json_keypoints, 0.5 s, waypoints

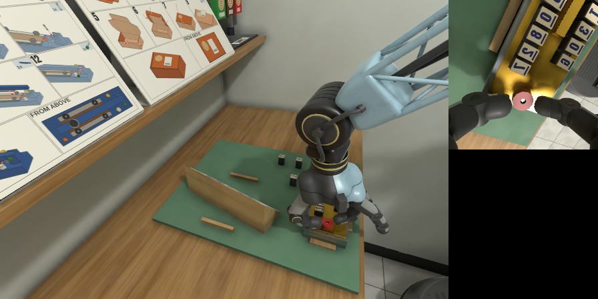R 656 192 60, -13 -11 -99, -90 -41 16, 24, tips 0 -25 157, 30 100 173, 0 22 160, -30 100 173. Camera 696 589 511, 37 -74 -56, -91 -40 -8
{"arm": {"points": [671.9, 205.0, 178.5, 676.0, 201.1, 56.7, 636.6, 183.3, 63.8], "thumb": [0.0, -24.7, 157.2], "index": [30.3, 100.0, 173.4], "middle": [0.0, 22.4, 160.4], "ring": [-30.3, 99.9, 173.4]}}

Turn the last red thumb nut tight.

{"arm": {"points": [659.2, 189.1, 173.6, 679.5, 198.2, 53.4, 637.3, 179.0, 53.8], "thumb": [0.0, -26.0, 157.2], "index": [30.3, 123.8, 157.3], "middle": [0.0, 23.8, 160.3], "ring": [-30.3, 124.2, 157.7]}}
